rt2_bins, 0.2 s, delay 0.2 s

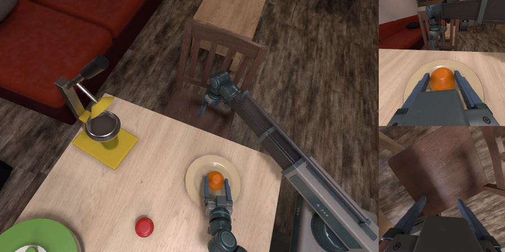R 614 -555 678, 0 0 -100, -56 -83 0, 80. L 491 -185 810, 23 -86 -45, -97 -25 -1, 63. Camera 603 94 1648, 6 -48 -88, -93 -34 12

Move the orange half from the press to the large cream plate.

0 128 128 128 128 128 128 0 128 128 121 136 130 128 61
